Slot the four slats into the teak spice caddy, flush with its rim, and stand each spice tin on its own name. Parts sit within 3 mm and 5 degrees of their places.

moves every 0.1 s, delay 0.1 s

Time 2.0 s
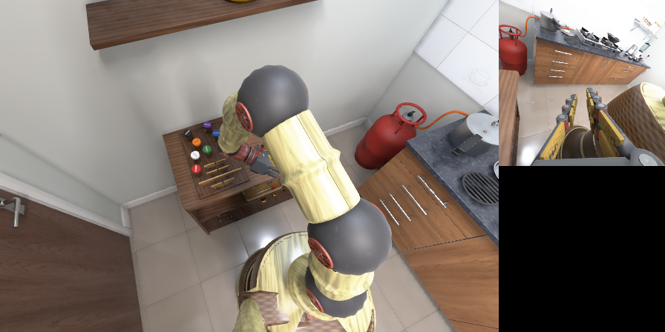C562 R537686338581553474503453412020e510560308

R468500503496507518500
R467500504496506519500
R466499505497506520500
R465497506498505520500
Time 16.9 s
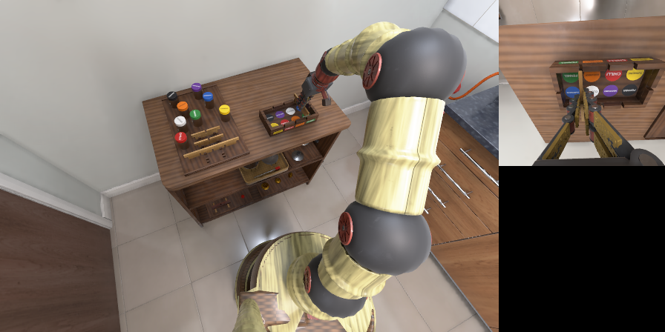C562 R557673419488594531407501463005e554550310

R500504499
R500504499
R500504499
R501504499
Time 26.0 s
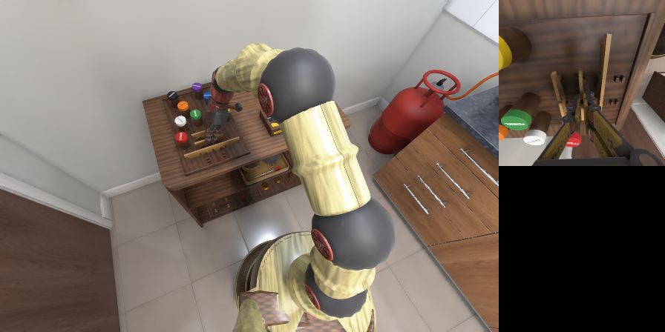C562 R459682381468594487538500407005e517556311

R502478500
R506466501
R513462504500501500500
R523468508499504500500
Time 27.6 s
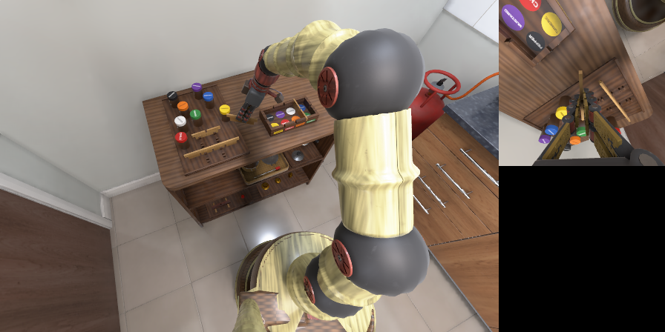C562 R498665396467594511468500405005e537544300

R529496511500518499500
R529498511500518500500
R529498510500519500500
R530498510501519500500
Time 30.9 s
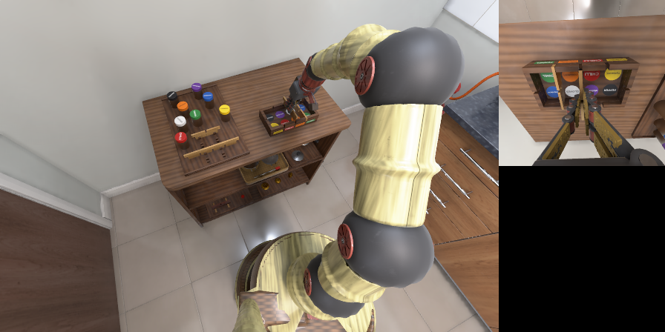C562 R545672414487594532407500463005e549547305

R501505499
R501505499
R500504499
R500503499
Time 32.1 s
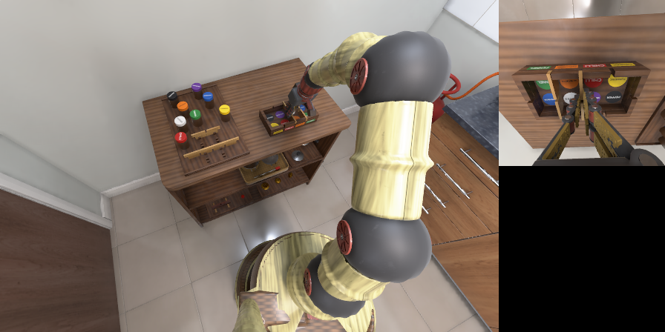C562 R545680414487594532407500463005e549550309

R500503499
R501501499
hold
hold
R501499499
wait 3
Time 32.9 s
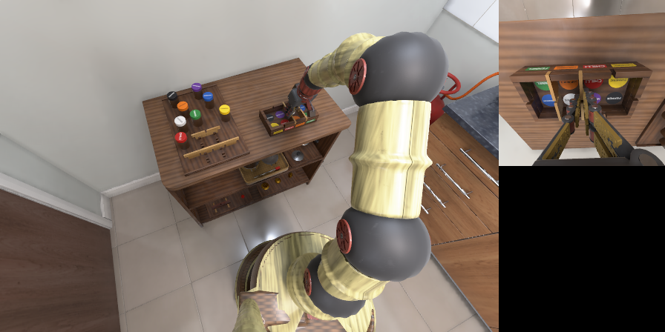C562 R545680414487594532407500463005e549550309

R501498499
hold
hold
hold
R500498499500500500514
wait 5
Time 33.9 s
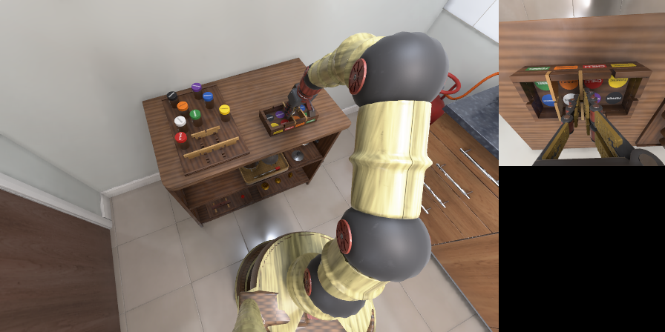C562 R545680414487594532407500463019e549550309

hold
hold
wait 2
R501490499
R500479499
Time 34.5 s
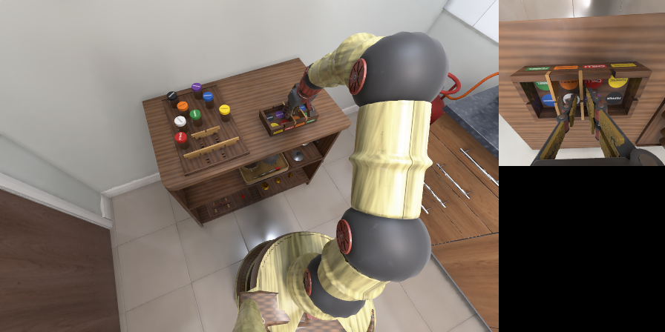C562 R545680414487594532407500463020e549550308

R497466498
R491460496
R480464494500498500500
R470476491500494500500
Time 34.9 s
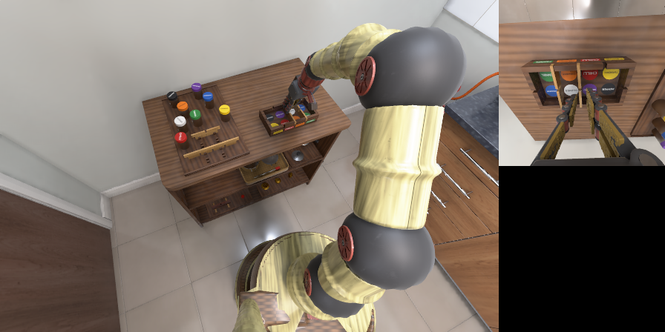C562 R540665413487594533408500462020e547544301

R466488491500488500500
R467494491500483501500
R469497492500481501500
R470497491500481501500
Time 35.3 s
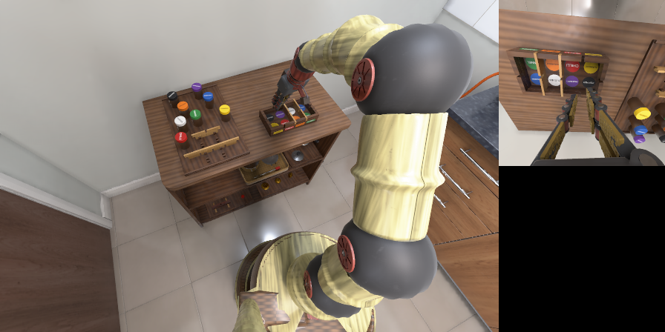C562 R526662409480594529418501443020e544543299

R469497491500481501500
R469497491500480501500
R469498491500480501500
R470497491500481501500
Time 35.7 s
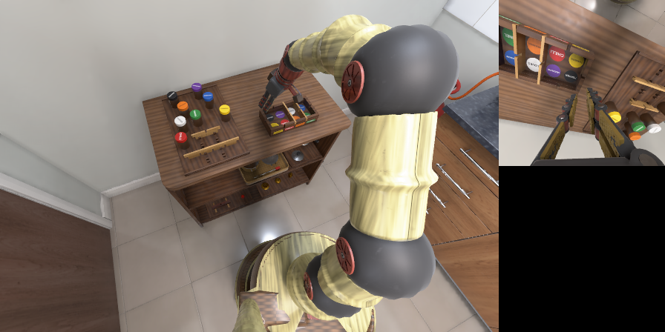C562 R514662406474594523435500424020e541543300

R470497491500481501500
R470497490500481500500
R469497490500481500500
R469496491500481501500
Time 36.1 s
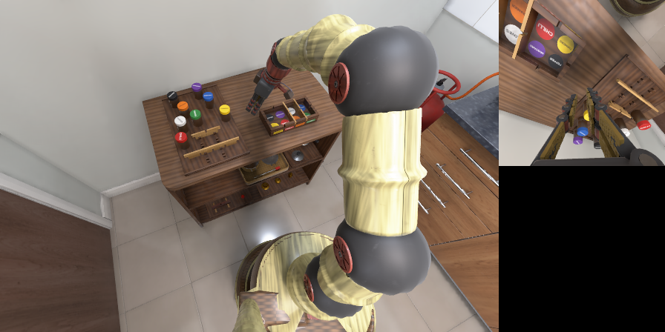C562 R501661403469594515458501409020e537545302

R470497491500481501500
R470497491500481501500
R470497490500480501500
R470497491500480501500
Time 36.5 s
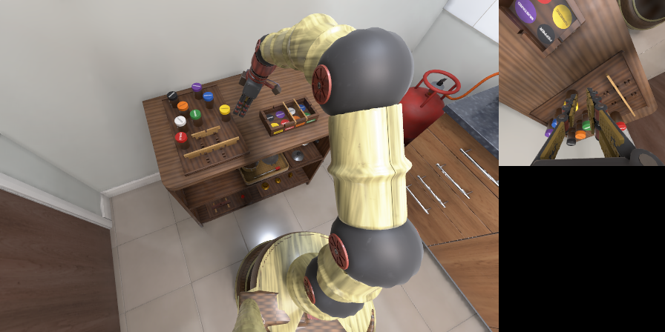C562 R486660399465594504488500401020e532547305

R470497491500481501500
R470498491499481501500
R469497491500481501500
R470497490500481500500
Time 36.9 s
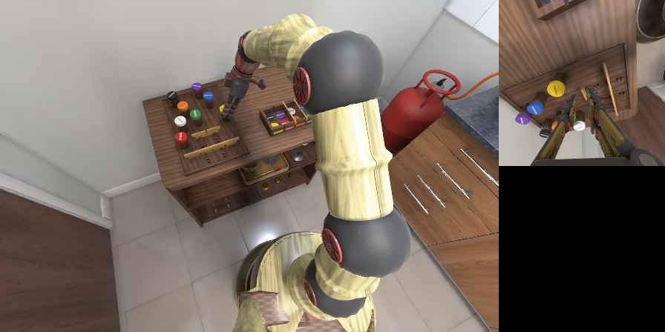C562 R475660396465593495513500401020e527550309

R471497490500482500500
R472498491500484501500
R472501492500491501500
R472505492500497501500
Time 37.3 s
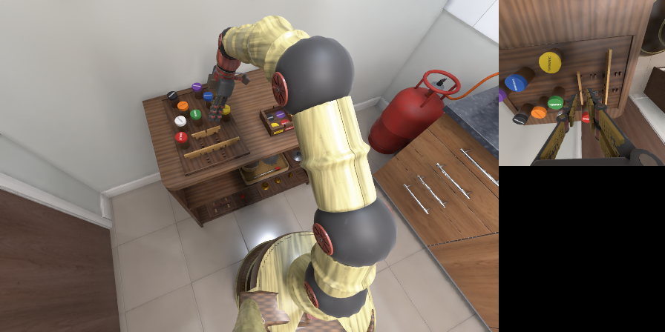C562 R461660392467594487537500407020e520554311

R479510493
R489513495
R497509498
hold
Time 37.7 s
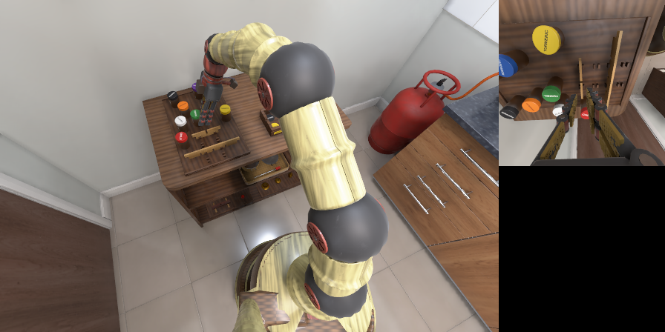C562 R455665391467593486538500407020e517556313

R501498499
hold
hold
hold
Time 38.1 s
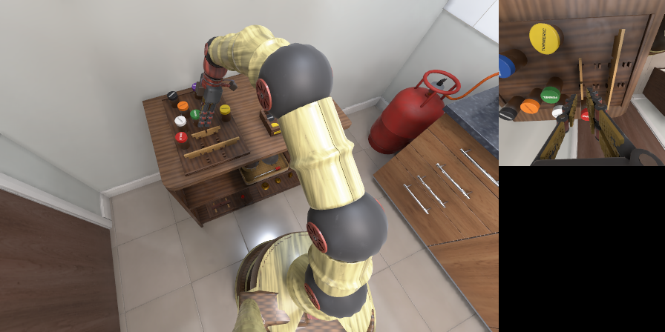C562 R455665391467593486538500407020e517556313

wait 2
R502506500
R503514500
R503522500500500499500
R502523500
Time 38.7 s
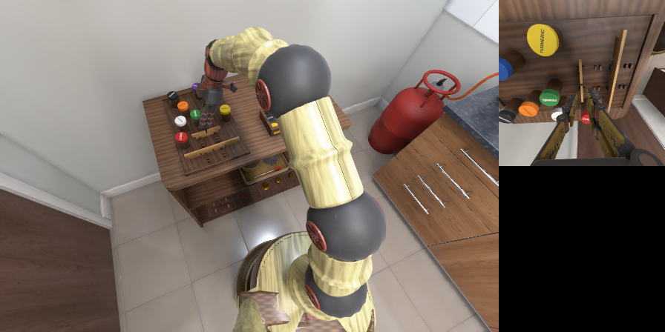C562 R455670391467593486538500407020e516558315

R501521499501500500500
R501518499
R501514498
R501512498
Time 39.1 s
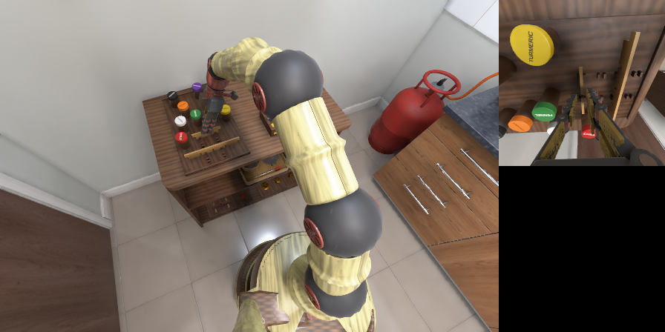C562 R455680391468594487538500407020e515562317

R501506499
hold
hold
hold
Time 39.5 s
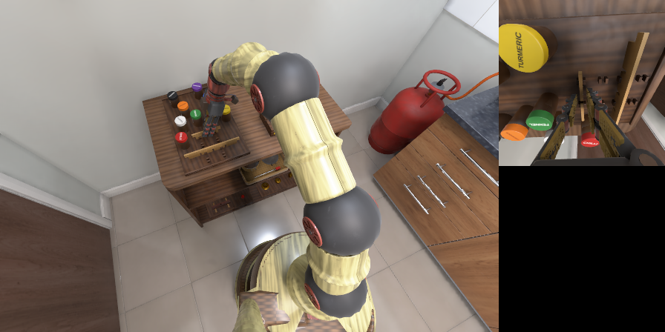C562 R455682391467594487538500407020e515562317

R501498499500500500480
hold
hold
hold
hold
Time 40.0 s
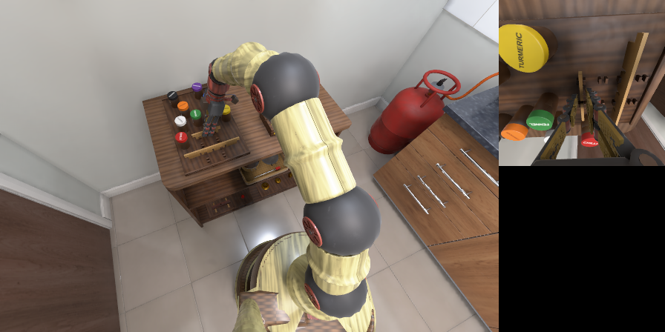C562 R455682391468594487538500407010e515562317

hold
hold
hold
hold
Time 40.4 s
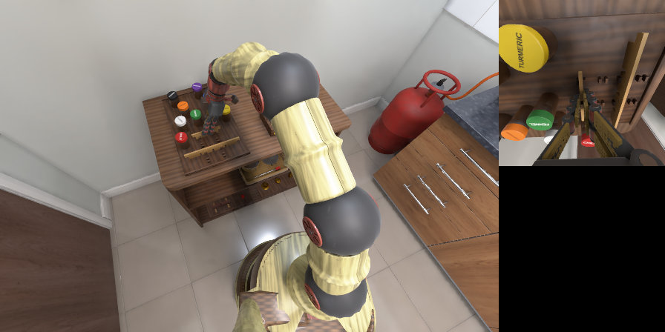C562 R455682391468594487538500407005e515562317

hold
hold
hold
R501487499
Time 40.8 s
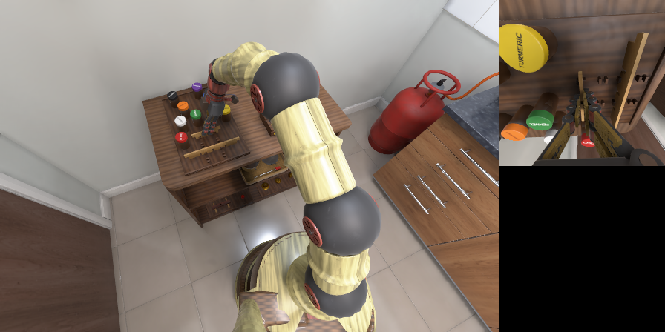C562 R455682391468594487538500407005e515562317

R502476500
R510465501
R520463503
R528472505500505500500
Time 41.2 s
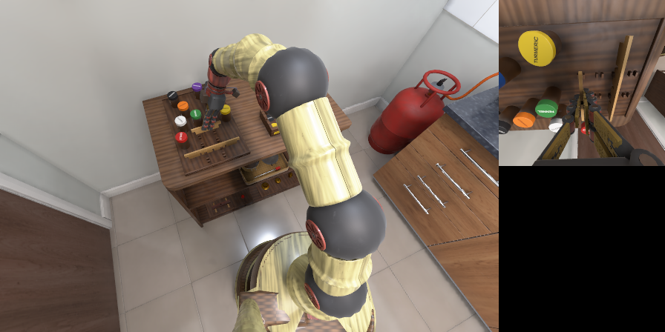C562 R459670392467594487537501407005e519557314

R531484507500511500500
R530494506499516500500
R528496506500518500500
R527497505500519500500
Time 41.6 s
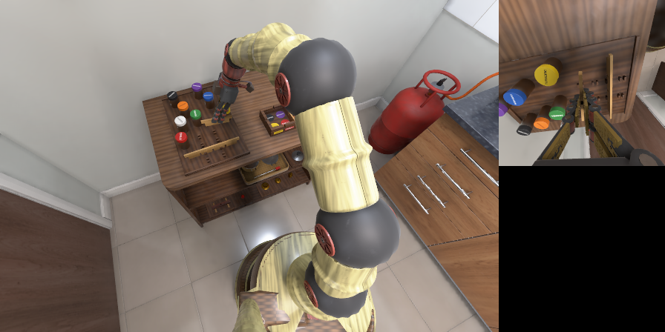C562 R471666395465593494518500402005e525552310

R527497505500520499500
R527496505500520499500
R527497505500519500500
R527497505500519500500
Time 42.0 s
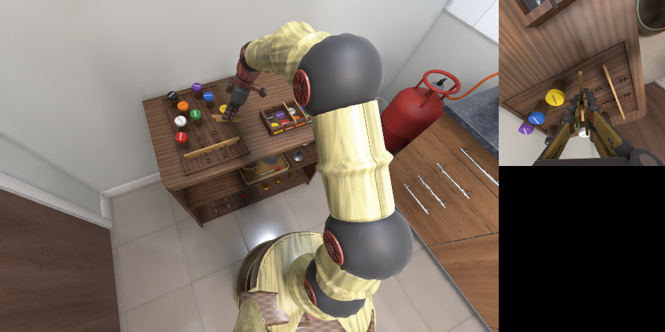C562 R482666397465593504489500401005e530549306

R527497506501519500500
R527497506501519499500
R527496505500520499500
R527496505500520500500
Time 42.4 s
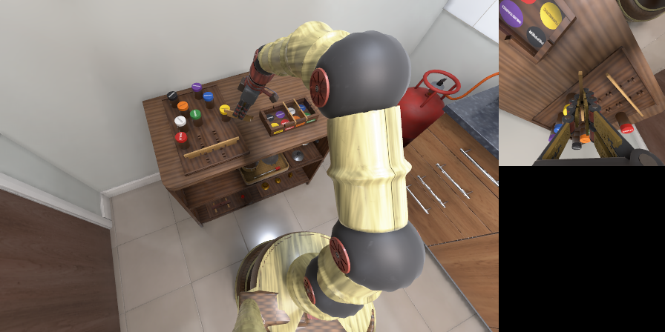C562 R493665400467593514462500408005e534546302

R527497505500519500500
R528497506500519500500
R527497506500520499500
R527497505500520499500
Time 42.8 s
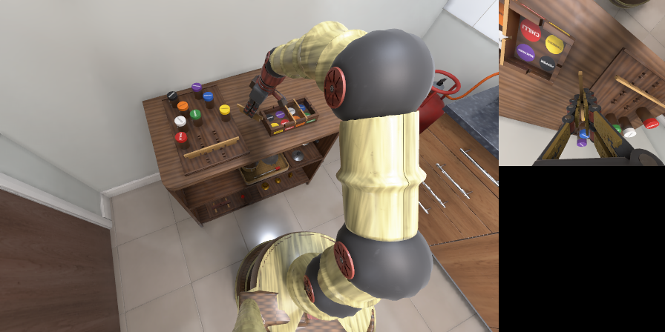C562 R505665403473593523434500425005e538544299

R527497505500519500500
R528496505501519500500
R528496506501519499500
R526497505500519499500
